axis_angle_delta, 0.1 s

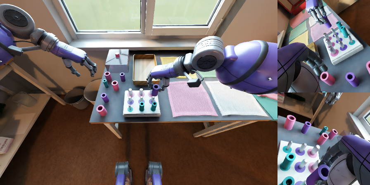R 443 -81 157, 0 2 -100, 48 88 2, 24, tips 15 27 124, 24 66 126, 6 65 125, -10 43 56. L 500 249 192, 0 0 -100, -10 100 0, 49, tips 15 -15 124, 23 -79 125, 6 -79 125, -10 -40 66. Base. Head 0 55. Camera 181 0 494, 57 0 -82, 0 -100 0

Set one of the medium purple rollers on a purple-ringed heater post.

right position: -0.4 0.3 -1.0; rotation: -0.07 0.73 -0.68 0.7; gripper: 0.9; thumb: 0.1 1.1 -0.3; index: -0.1 -0.7 -0.2; middle: 0.0 -0.5 -0.2; ring: 0.0 -0.1 0.1
left position: 0.0 0.0 0.0; gripper: 5.0; thumb: 0.0 0.0 0.0; index: 0.0 0.0 0.0; middle: 0.0 0.0 0.0; ring: 0.0 0.0 -0.1
base: 0.0 0.0 0.0
head: -0.2 0.0
